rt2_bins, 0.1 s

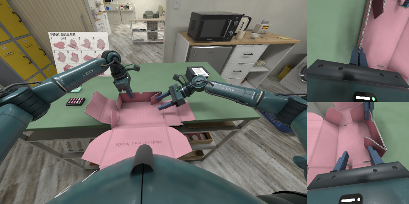R 476 -66 906, 0 85 -53, 100 1 0, 60. L 539 83 913, -4 -26 -97, -100 1 4, 3. Base. Head -4 45. Camera 109 -6 1289, 70 -5 -71, -7 -100 0

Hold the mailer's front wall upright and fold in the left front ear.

0 130 131 128 128 128 128 116 128 128 128 128 128 128 255 128 128 128 128 128
